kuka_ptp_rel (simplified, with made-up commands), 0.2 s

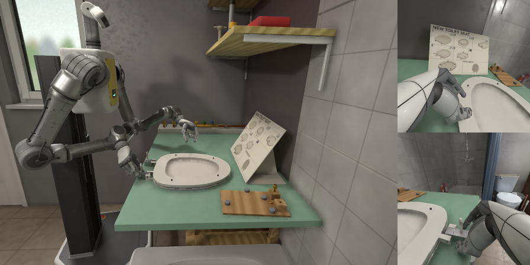R joints -37 9 -50 121 -70 -96 146, 245 -222 812, 58 -13 -81, -18 -98 4, 19, tips 15 26 134, 16 75 135, 7 48 77, -11 43 71. L joints 9 13 -33 120 25 -64 52, 519 -27 894, -11 -70 -71, -99 15 0, 16, tips 15 -28 135, 16 -73 136, 7 -47 80, -11 -43 72. Torso joints 780. Base. Camera 329 -1107 1281, 20 93 -30, 98 -21 2

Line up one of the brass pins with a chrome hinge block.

R: PTP_REL {A1 -2.42, A2 2.46, A3 -1.39, A4 4.31, A5 -0.97, A6 0.55, A7 -1.91}
R: GRIP(18.4)
R: SET_middle({middle_x 0.0, middle_y -0.1, middle_z 0.9})
L: GRIP(15.4)
